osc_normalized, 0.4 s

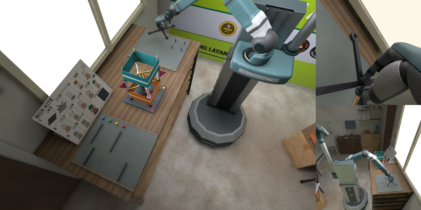R -147 -648 138, -24 0 -97, -1 -100 1, 6, tips 15 30 124, 15 61 126, 6 41 64. Base. Camera 923 -185 1076, -43 -22 -88, -39 92 -3

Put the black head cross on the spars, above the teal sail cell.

[0.066, 0.226, 0.620, 0.000, 0.000, 0.000, 1.00, 0.000, 0.000, 0.000, 0.000, 0.000, 0.000, 0.000, 0.000, 0.000, 0.000, 0.000, 0.000]
